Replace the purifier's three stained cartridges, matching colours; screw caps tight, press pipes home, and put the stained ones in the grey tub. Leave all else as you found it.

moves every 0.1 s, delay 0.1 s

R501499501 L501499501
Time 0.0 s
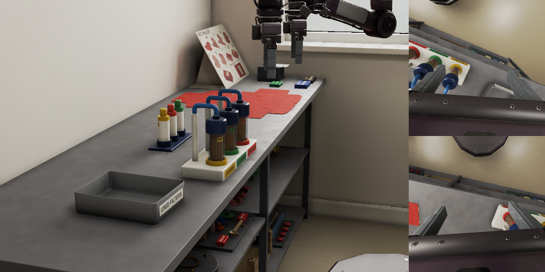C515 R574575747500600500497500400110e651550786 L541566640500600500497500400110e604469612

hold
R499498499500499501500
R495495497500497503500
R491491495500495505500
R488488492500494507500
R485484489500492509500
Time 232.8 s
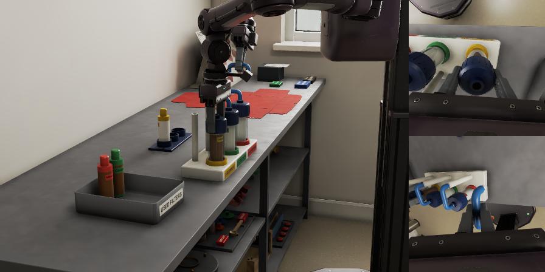C515 R528582744485591462533541585011e584505828 L507609664500600500478500402056e539514602

hold
hold
L501499500500504500500
L501499500500523500500
L501499500500544500500e498491504
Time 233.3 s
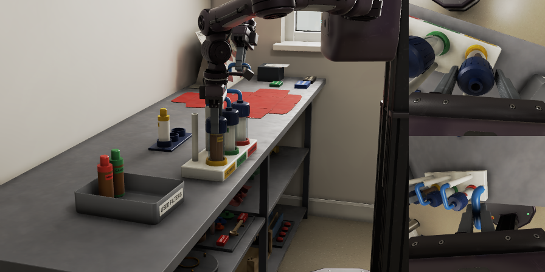C515 R528582744485591462533541585011e584505828 L508609664500600500473500404065e539515602

L501499500500554500500
L501499500500555500500
L501500500500555500500
L501500500500555501500e498492504
L501499500500555501500
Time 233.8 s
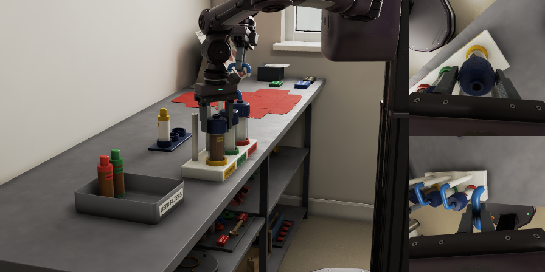C515 R528582744485591462533541585011e584505828 L508609664500600500403500474065e538510603

L502499499500555500500e498489506
L501500499500555500500
L501499499500554500500
L501499500500554500500e498490506
L501499500500555501500
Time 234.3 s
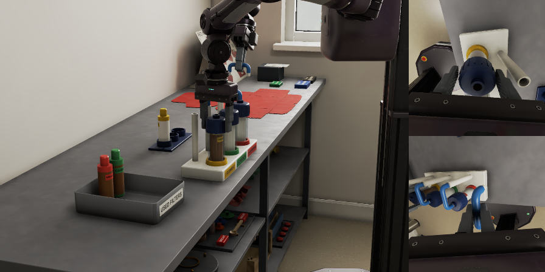C515 R528582744485591462533541585011e584505828 L508609664500600500429500570065e538504606

L501499500500555501500
L501500499500555500500
L501500499500555500500e499498503
L501499499500555500500
L501499500500554500500e499502500
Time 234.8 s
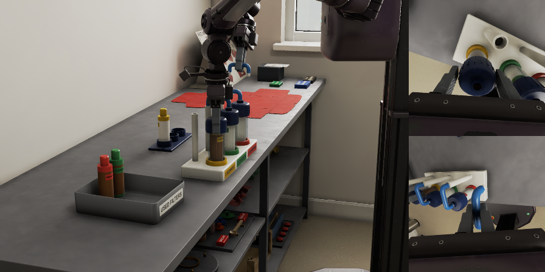C515 R528582744485591462533541585011e584505828 L508609664500600500526500597065e538501607

L501499500500554500500
L501500499500555500500e499501501
L500499500500555501500
L501500499500555500500e499500501
L501499499500555500500e499504500
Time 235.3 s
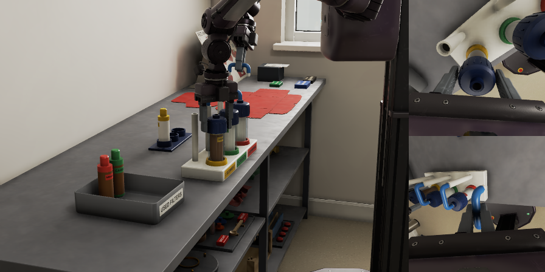C515 R528582744485591462533541585011e584505828 L508609664500600500597500526065e538501607

L501500499500555500500
L501499500500555500500e499502500
L501499500500555500500
L501500499500550500500
L501499500500531500500
